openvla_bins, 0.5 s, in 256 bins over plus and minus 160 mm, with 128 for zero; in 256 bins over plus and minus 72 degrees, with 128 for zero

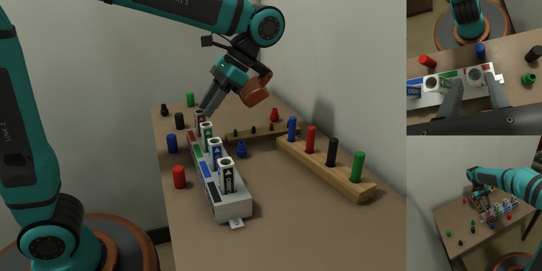R 7 -67 700, -54 79 28, -23 -46 86, 36. Camera 402, -9 -87 -49

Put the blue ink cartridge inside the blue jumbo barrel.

220 129 104 142 121 79 83
